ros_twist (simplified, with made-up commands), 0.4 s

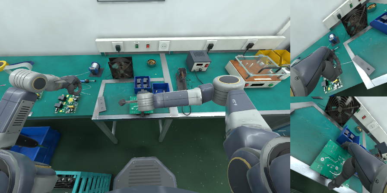R 464 5 18, 0 0 -100, 100 3 0, 96, tips 15 -26 114, 21 120 115, 3 121 116, -13 122 112, -29 118 92. L 487 327 133, 0 -9 -100, -100 -1 0, 0, tips 18 -40 107, 19 -50 108, 7 -45 64, -10 -42 57, -22 -41 52. Base. Head -2 54. Camera 106 -2 606, 58 -2 -81, -4 -100 0

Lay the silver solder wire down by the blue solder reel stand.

right_twist: {linear: {x: 0.000, y: 0.001, z: 0.056}, angular: {x: 0.00, y: 0.00, z: 0.00}}
right_gripper: {position: 0.096}
right_thumb: {thumb_x: 0.000, thumb_y: 0.000, thumb_z: 0.000}
right_index: {index_x: 0.000, index_y: 0.000, index_z: 0.000}
right_middle: {middle_x: 0.000, middle_y: 0.000, middle_z: 0.000}
right_ring: {ring_x: 0.000, ring_y: 0.000, ring_z: 0.000}
right_little: {little_x: 0.000, little_y: 0.000, little_z: 0.000}
left_twist: {linear: {x: 0.000, y: 0.000, z: 0.000}, angular: {x: 0.00, y: 0.00, z: 0.00}}
left_gripper: {position: 0.000}
left_thumb: {thumb_x: 0.000, thumb_y: 0.000, thumb_z: 0.000}
left_index: {index_x: 0.000, index_y: 0.000, index_z: 0.000}
left_middle: {middle_x: 0.000, middle_y: 0.000, middle_z: 0.000}
left_ring: {ring_x: 0.000, ring_y: 0.000, ring_z: 0.000}
left_little: {little_x: 0.000, little_y: 0.000, little_z: 0.000}
cmd_vel: {linear: {x: 0.000, y: 0.000}, angular: {z: 0.000}}
head: {pan: 0.00, tilt: 0.00}
